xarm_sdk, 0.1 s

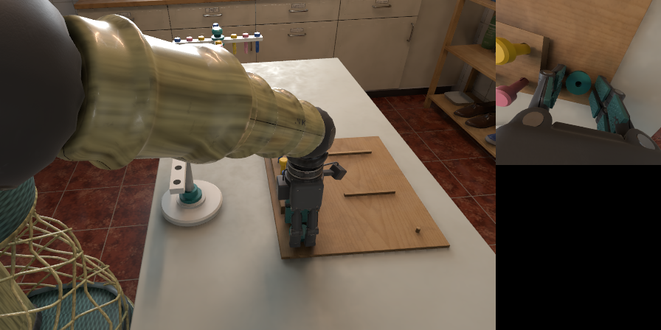R 764 -128 29, 1 -1 -100, -4 -100 1, 54. Base. Camera 624 -602 573, 6 78 -62, 99 -10 -2
arm.set_servo_cartesian([764.3, -128.3, 28.6, 179.7, -0.3, -2.1])
arm.set_gripper_position(408)
base.move(0.0, 0.0, 0.0)

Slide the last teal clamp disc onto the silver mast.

arm.set_servo_cartesian([765.0, -127.8, 29.3, 179.7, -0.4, -2.1])
arm.set_gripper_position(104)
